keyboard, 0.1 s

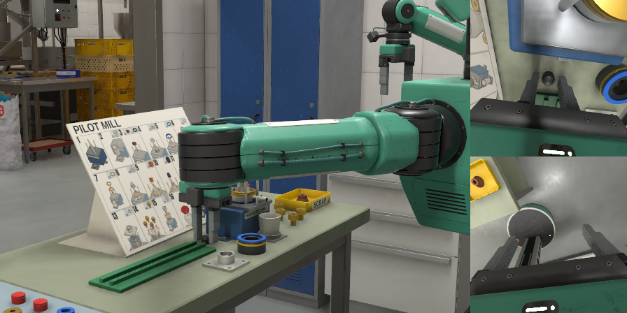R 440 136 1860, 0 100 0, 69 0 72, 110. L -64 423 1424, 0 100 0, 81 0 -59, 32. Camera 440, 0 17 99, 100 0 0

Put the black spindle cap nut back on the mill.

L> x32
